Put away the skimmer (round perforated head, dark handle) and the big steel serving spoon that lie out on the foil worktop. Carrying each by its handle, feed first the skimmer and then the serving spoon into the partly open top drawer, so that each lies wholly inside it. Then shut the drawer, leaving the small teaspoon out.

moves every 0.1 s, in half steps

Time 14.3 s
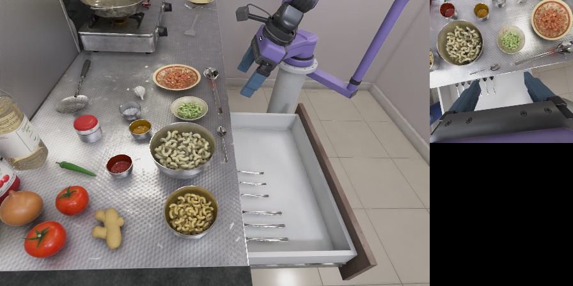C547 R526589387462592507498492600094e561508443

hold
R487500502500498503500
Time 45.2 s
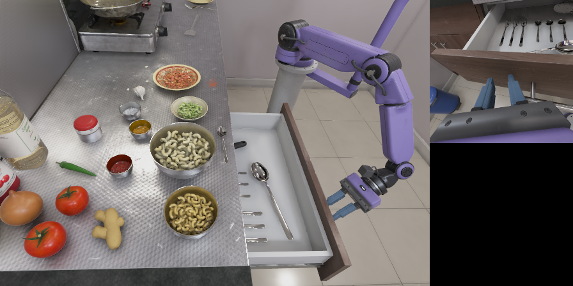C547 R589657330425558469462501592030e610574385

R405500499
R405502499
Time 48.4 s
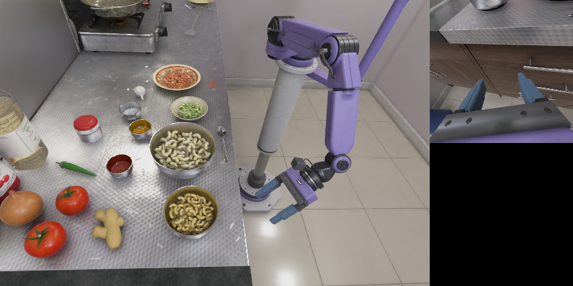C547 R546650328424558469462500593071e579564386

R516496500
hold
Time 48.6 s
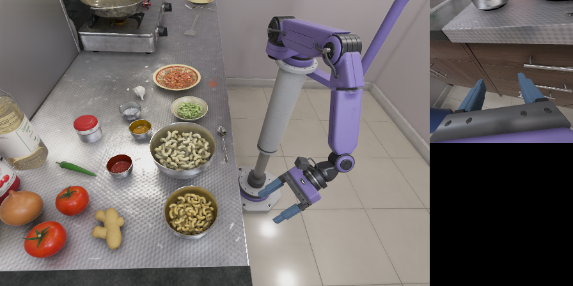C547 R547650328424558469462500593071e580563386

R500500500
hold
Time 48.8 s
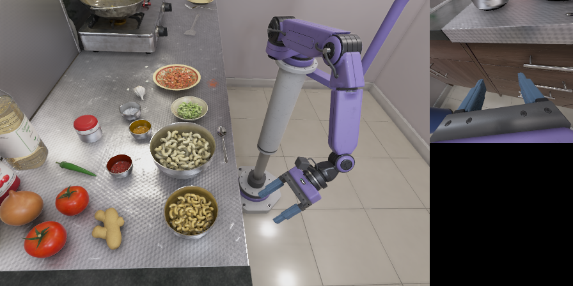C547 R547650328424558469462500593071e580563386

hold
hold
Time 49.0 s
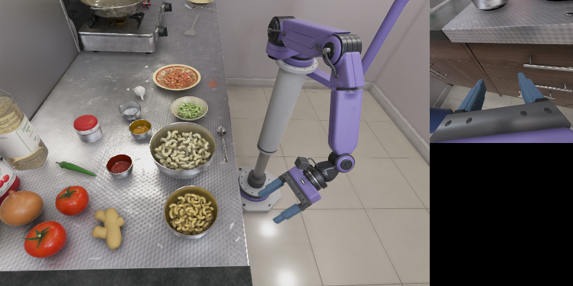C547 R547650328424558469462500593071e580563386

hold
hold
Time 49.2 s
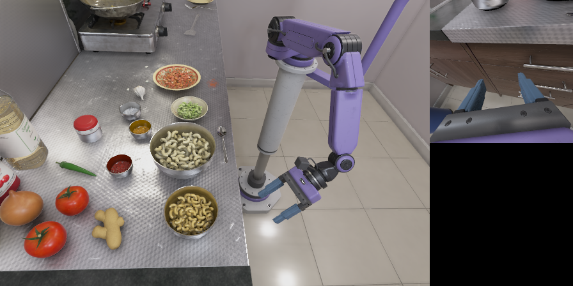C547 R547650328424558469462500593071e580563386

hold
hold
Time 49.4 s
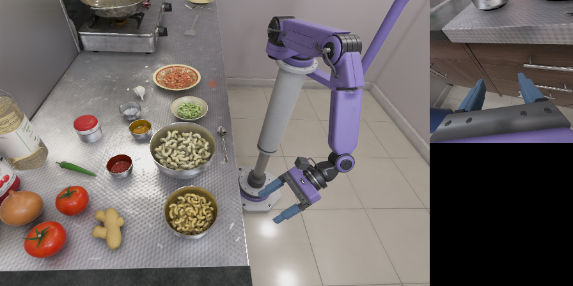C547 R547650328424558469462500593071e580563386

done
